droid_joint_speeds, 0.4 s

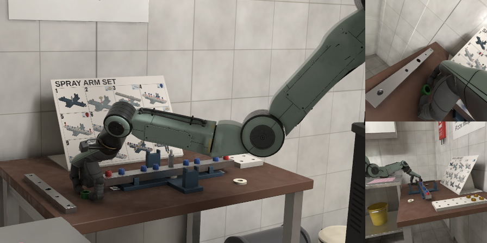R joints -71 31 67 -25 -71 43, 366 633 0, 0 0 -100, 86 50 0, 21, tips 22 28 129, 22 84 130, 8 53 90, -13 48 79. Torso joints 679. Base. Camera -1057 664 487, 96 -19 -19, -19 -98 3

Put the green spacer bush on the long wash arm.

[0.00, 0.00, 0.00, 0.00, 0.00, 0.00, 0.89, 0.000, 0.014, 0.001, 0.003, -0.021, 0.001, 0.000, 0.000, 0.000, 0.000, 0.000, 0.000, 0.000, 0.000, 0.000, 0.000]
